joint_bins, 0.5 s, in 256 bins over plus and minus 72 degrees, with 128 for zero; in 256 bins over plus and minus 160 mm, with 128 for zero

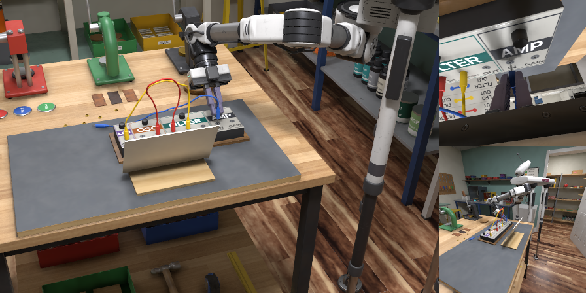R joints -77 115 103 114 86 111 22, 563 291 95, -43 55 -72, -79 -61 0, 10. Torso joints 643. Base. Camera 131 1635 909, 25 -80 -55, -95 -31 2

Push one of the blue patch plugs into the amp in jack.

129 126 130 128 130 127 127 1 128 128 128 128
